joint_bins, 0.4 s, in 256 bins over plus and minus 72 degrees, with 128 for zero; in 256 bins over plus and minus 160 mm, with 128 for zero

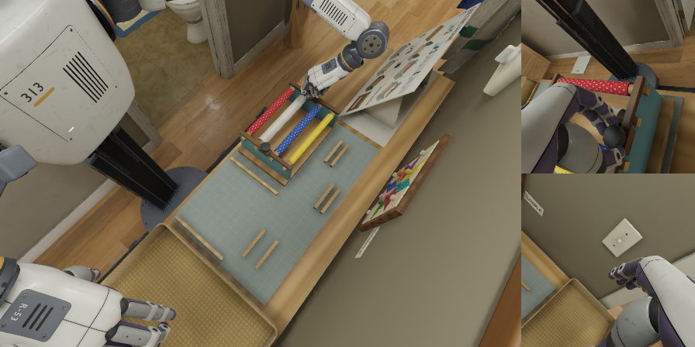R joints 103 63 -67 129 -98 98 -117, 445 -230 437, 0 0 -100, 100 0 0, 96, tips 15 -12 123, 21 106 124, 4 106 125, -13 107 122, -28 104 102. L joints 85 53 -106 60 120 -100 -144, 501 425 138, 1 -1 -100, 85 53 1, 21, tips 16 -29 124, 24 -67 125, 6 -64 125, -10 -43 55, -22 -42 50. Torso joints 818. Base. Camera 593 -128 802, -18 32 -93, 90 44 -2

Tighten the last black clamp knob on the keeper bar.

128 128 128 128 128 128 128 255 128 128 128 128 128 128 128 128 128 128 128 128 128 128 128 132 124 122 136 111 123 97 18 128 128 128 128 128 128 128 128 128 128 128 128 128 128 128 126 128 128 128
